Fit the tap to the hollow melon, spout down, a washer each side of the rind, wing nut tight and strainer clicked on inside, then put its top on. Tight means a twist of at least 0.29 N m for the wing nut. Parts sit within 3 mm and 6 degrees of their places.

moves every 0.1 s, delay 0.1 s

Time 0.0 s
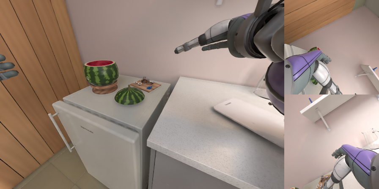C530 R534505329446535576576481562096t515488623i521606624m504606625r487607622e596544286 L434512290590483541542503409096t515512623i521394624m504394625r487393622e387567190 E496530

hold
Lm500502500
Li498500500m500519499r500511501
Li496500500m500544485r500542494
Li495500500m502554462r502563467
Lm502539457r503549448
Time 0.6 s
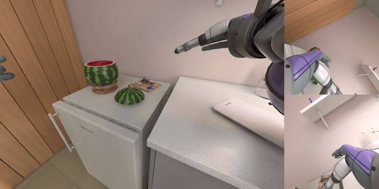C530 R534505329446535576576481562096t515488623i521606624m504606625r487607622e596544286 L434512290590483541542503409085t515512623i518395624m504429616r487425619e387567190 E496530

Li498500500m502516470r502521457
Lr501502478
Lm500501494r500500492
Lm500500496
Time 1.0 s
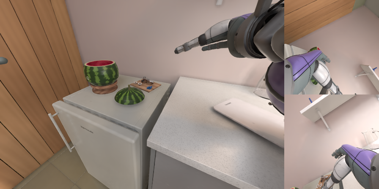C530 R534505329446535576576481562096t515488623i521606624m504606625r487607622e596544286 L434512290590483541542503409072t515512623i515395624m506456577r490460568e387567190 E496530

Rm500498500 Lm500500497
Ri498500500m500481499r500489501
Ri496500500m500456485r500458494
Ri495500500m502446462r502437467
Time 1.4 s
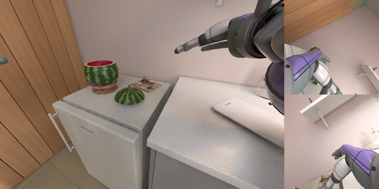C530 R534505329446535576576481562091t515488623i519605624m504582622r487588622e596544286 L434512290590483541542503409072t515512623i515394624m506456574r490460566e387567190 E496530

Rm502460457r503451448
Ri498500500m502484470r502480459
Rr501497480
Rm500499494r500499493
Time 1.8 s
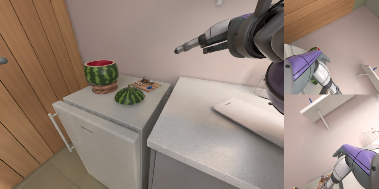C530 R534505329446535576576481562072t515488623i515605624m506544579r490540571e596544286 L434512290590483541542503409072t515512623i515394624m506456574r490460566e387567190 E496530

Rm500500496r500500495
R500498500m500500497e496502502 L500498500
R500492499e488504506 L500492499e501500504
R500485499e482502507 L500485499e502497507
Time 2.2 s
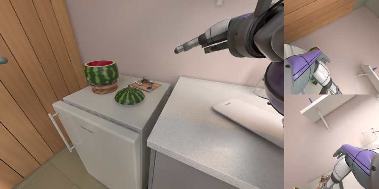C530 R534505329445535576576481563072t515488623i515606624m506544575r490540567e595545286 L434512290590483541542503409072t515512623i515394624m506456574r490460566e387568190 E496530

R500478499e479497506 L500478499e501490508
R500473500e479491506 L500474500e499483508
R500469500501500500500e479485507 L500469500501500500500e497479509
R500474500e486485503 L500474500e498481507
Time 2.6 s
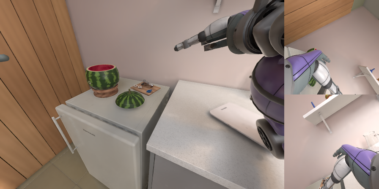C530 R534503330445534576576481563072t515488623i515606624m506544575r490540567e584551292 L434510292590483540542504409072t515512623i515394624m506456574r490460566e387571197 E496530

R500480500e491485500 L500479500e500484504
R500480500e493484499 L500480500e500484504
R500480500e494484499 L500480500e500484503
R499480500e493484499 L500481500e500484503
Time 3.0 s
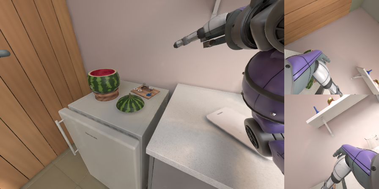C530 R534502332445534577576481563072t515488623i515606624m506544575r490540567e582554293 L434509293590482540542504409072t515512623i515394624m506456574r490460566e386573199 E496530

R500480500e493484499 L500480500e501484503
R500479500e491484499 L500479500e500483504
R500480500e490485499 L500480500e501483504
R500480501e488486499 L500480500e501483504
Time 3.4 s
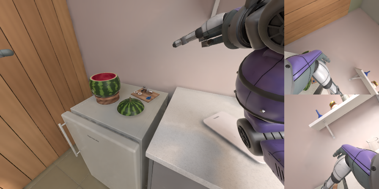C530 R534502334445534577576481563072t515488623i515606624m506544575r490540567e579555295 L433509295590482540542504409072t515512623i515394624m506456574r490460566e386574203 E496530

R500484501499500500500e488490498 L500483501e503486504
R500490501e491494495 L500489501499500500500e505491503
R500498501e495500496 L500497501e505498502
R500501501 L500500501
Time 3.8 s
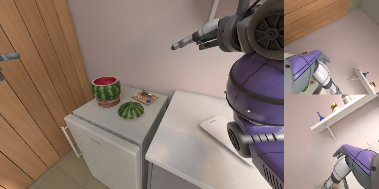C530 R534505336445534576576481563072t515488623i515606624m506544575r490540567e574560296 L433512298590483540542503409072t515512623i515394624m506456574r490460566e388577207 E496530

hold
hold
hold
hold
B501502497
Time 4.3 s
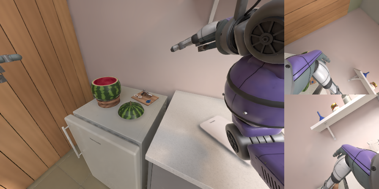C530 R534505337445535576576481563072t515488623i515606624m506544575r490540567e574560296 L433512298590483541542503409072t515512623i515394624m506456574r490460566e388577207 E496530

B502506492
B504510485
B506514480
B508518474
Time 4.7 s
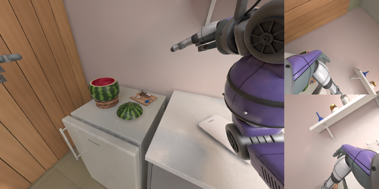C530 R534505336445534576576481563072t515488623i515606624m506544575r490540567e574560296 L433512298590483541542503409072t515512623i515394624m506456574r490460566e388577207 E496530

B509522469
B511525464
B512528461
B513531456
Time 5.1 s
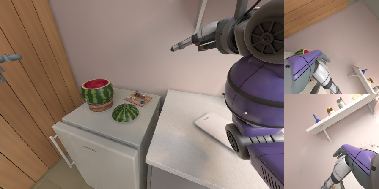C530 R534505336445534576576481563072t515488623i515606624m506544575r490540567e574560296 L433512298590483541542503409072t515512623i515394624m506456574r490460566e388577207 E496530

B515533452
B516535449
B517537447
B517538444
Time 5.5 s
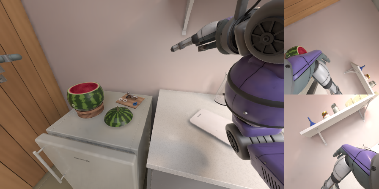C530 R534505336445534576576481563072t515488623i515606624m506544575r490540567e574560296 L433512298590483540542503409072t515512623i515394624m506456574r490460566e390577204 E496530

B518539443
B518539443
R500500501 B518539443
B518539443
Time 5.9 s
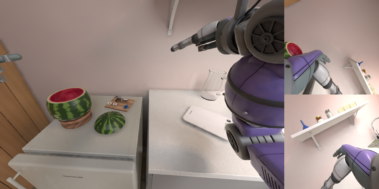C530 R534505336445534576576481563072t515488623i515606624m506544575r490540567e574560296 L433512298590483540542503409072t515512623i515394624m506456574r490460566e388577207 E496530

B517539444
B516537447
B516536447
B516534450
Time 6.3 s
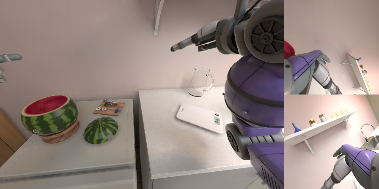C530 R534505337445534576576481563072t515488623i515606624m506544575r490540567e574560297 L433512298590483540542503409072t515512623i515394624m506456574r490460566e390577204 E496530

B515532454
B513529459
B511526463
B509522468
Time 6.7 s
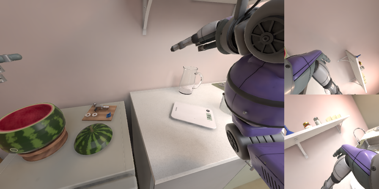C530 R534505337445534576576481563072t515488623i515606624m506544575r490540567e574560296 L433512298590483540542503409072t515512623i515394624m506456574r490460566e388577207 E496530

B508519472
B506515478
B505512483
B503508489
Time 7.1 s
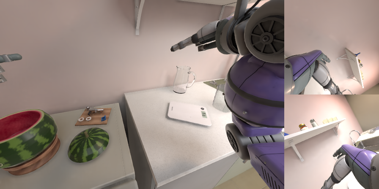C530 R534505337445534576576481563072t515488623i515606624m506544575r490540567e574560296 L433512298590483540542503409072t515512623i515394624m506456574r490460566e388577206 E496530

B502504494
hold
hold
hold
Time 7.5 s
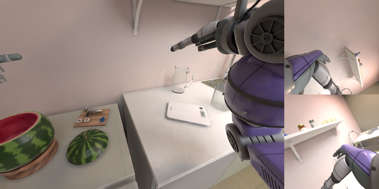C530 R534505337445534576576481563072t515488623i515606624m506544575r490540567e574560296 L433512298590483540542503409072t515512623i515394624m506456574r490460566e388577207 E496530

hold
hold
hold
Rt500502500i500499500 L500502503500500502500t500498500i500501500
Rt500507502i500493502 L499506507499500504500t500493502i500507502
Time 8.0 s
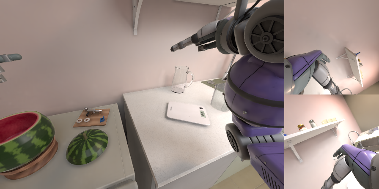C530 R534505337445534576576481563072t515488623i515606624m506544575r490540567e574560296 L433512298590483541542503409072t515512623i515394624m506456574r490460566e388577207 E496530

Rt500512501i500488501 L497513515498501508500t500488501i500512501
Rt500515501i500485501 L495519522497501512500t500485501i500515501
Ri500488500 L493525529496502516500i500512500
Rt500510500i500489500 L493530534495502519500t500490500i500512500
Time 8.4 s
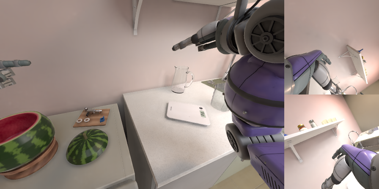C530 R534505337445534576576481563049t515503625i515590625m506544575r490540567e574560296 L432518305592496540540506408049t515497625i515410625m506456574r490460566e384572210 E496530

Rt500504500i500495500 L493532537495502519500t500489500i500512500
Rt500504500i500496500 L493533539495501519500t500489500i500505500
Rt500503500 L493535540495501519500t500497500i500504500
L494534539495501518500t500493499i500510499m500500499r500500499
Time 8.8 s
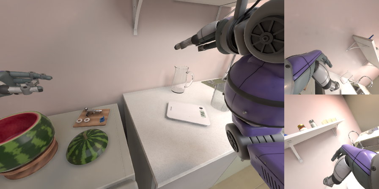C530 R534505337445534576576481563040t515509625i515583625m506544575r490540567e574560296 L429531318591520536535509407033t515486625i515421626m506456574r490460566e380562215 E496530

Rt500503500 L495526529497501514500t500501500i500502500m500501500r500499500e490444514
Rt500505500i500493500m500500499r500500499 L493517519498500510500t500497500i500504500m500501500e495464509
Rt500500499i500499500m500500499 L495512513498499507500t499500500i500497500m500500501e500496512
Rt500505499i500495499 L497511513498500506500t500499500
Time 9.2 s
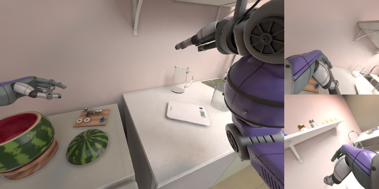C530 R534505337445534576576481563034t515513625i515580626m506544574r490540566e574560296 L426543330585541533531511406027t515484625i515426625m506457574r490459566e375544220 E496530

Rt500499500i500503500m500500501 L499511514498500506500m500499500r500501500
L498512515499500508500
L497519521498501512500
L497525529496502516500
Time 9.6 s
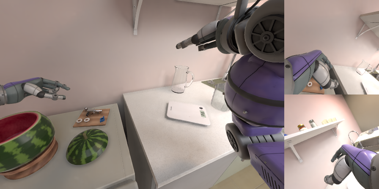C530 R534505336445534576576481563034t515513624i515580626m506544575r490540566e574560296 L425549337580551531530512405028t515483625i515424625m506456574r490460566e378553231 E496530

L497526531495502518500
L498525528495501519500
L498522525495501520500
L498520524496502519500
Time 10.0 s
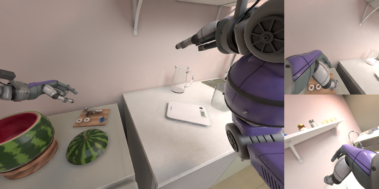C530 R534505336445535576576481563034t515513624i515581626m506544575r490540566e574560296 L423560348565572525524511404028t515483625i515424625m506456574r490460566e384558247 E496530

L498521527496502519500
L498524529495501519500
L497526532495501520500
L496528533496502519500
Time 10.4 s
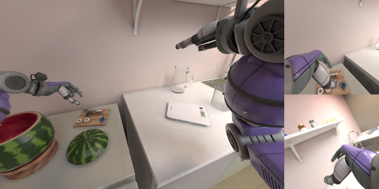C530 R534505336445535576576481563034t515513624i515581626m506544575r490540566e574560296 L421570359544588517518510402028t515483625i515424625m506456574r490460566e391558260 E496530

L497531536496502520500
L497532536496501519500
L497532535496501518500
L496530531497501516500
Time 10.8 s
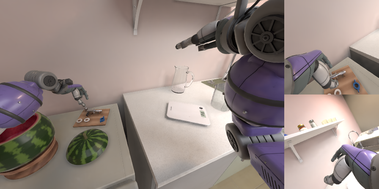C530 R534505336445534576576481563034t515513624i515581626m506544575r490540566e574560296 L418583374519598509513507401028t515483625i515424625m506456574r490460566e404557275 E496530

L497526525498501514500
L498522519498501511500
L499514512499500507500
L500509506500500504500
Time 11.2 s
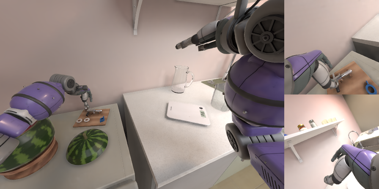C530 R534505336445534576576481563034t515513624i515581626m506544575r490540566e574560296 L416593383501600505510505401028t515483625i515424625m506456574r490460566e414555283 E496530

L500504502
hold
hold
hold
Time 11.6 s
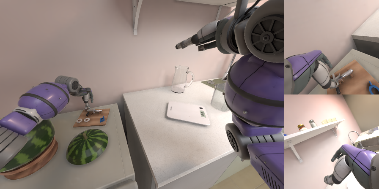C530 R534505336445534576576481563034t515513624i515581626m506544575r490540566e574560296 L416595384499600505510505401028t515483625i515424625m506456574r490460566e414555283 E496530

Le497494501
Le495490500
L499499501500500500500e495486500
Le495486500
